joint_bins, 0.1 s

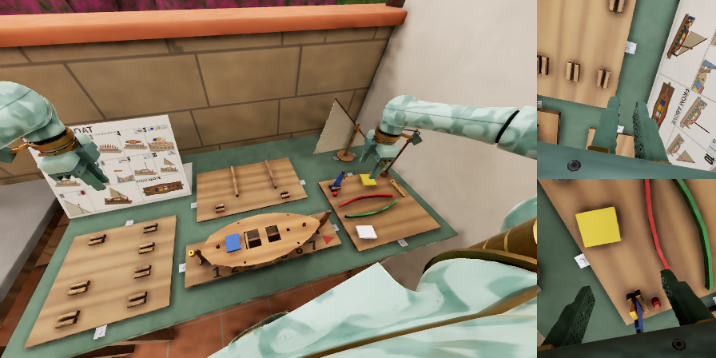R joints 96 83 -106 90 116 -88 -36, 403 -541 115, -1 0 -100, -93 36 1, 72. L joints 92 31 -82 64 121 -115 -30, 601 253 200, 0 0 -100, 99 -16 0, 16. Torso joints 346. Base. Head -24 49. Camera 134 -32 568, 60 -27 -75, -41 -91 0

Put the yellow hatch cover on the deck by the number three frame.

129 125 121 114 131 136 115 167 128 128 128 128 128 128 128 37 128 128 128 128 128 128
